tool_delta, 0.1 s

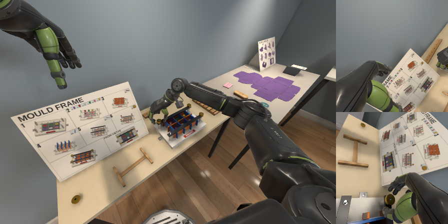R -47 462 435, 1 100 0, -99 1 -11, 38, tips 15 20 125, 24 74 125, 6 74 125, -10 41 66, -22 39 59. L -244 125 282, 0 100 0, 29 0 -96, 96, tips 15 12 123, 21 -106 124, 4 -106 125, -13 -107 122, -28 -104 102. Base. Camera 549, 0 68 74, 100 0 0

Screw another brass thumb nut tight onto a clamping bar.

R500500500500500450500t500500500m500501500l500500500 L500500500500500500500 B500500500
